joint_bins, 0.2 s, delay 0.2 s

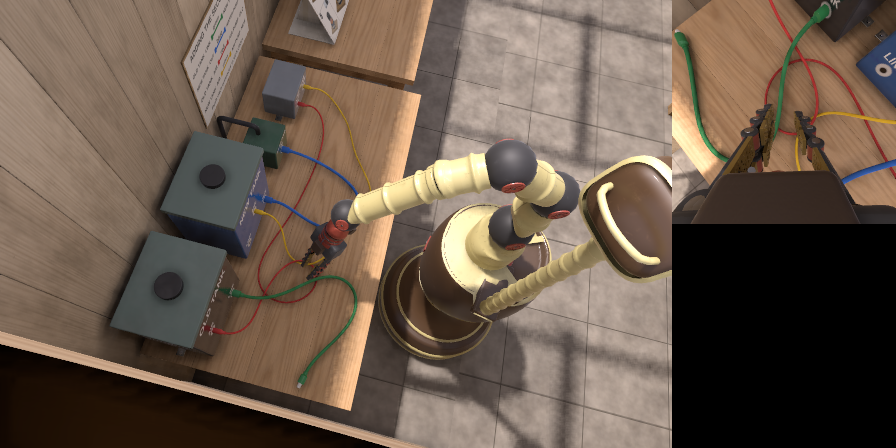R joints -28 -3 42 95 31 28 -61, 515 333 117, 19 38 -91, 89 -45 0, 30. Torso joints 109. Base. Camera 347 668 1454, 11 -35 -93, -90 -43 5

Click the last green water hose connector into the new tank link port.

108 141 121 118 112 133 149 57 128 128 128 128
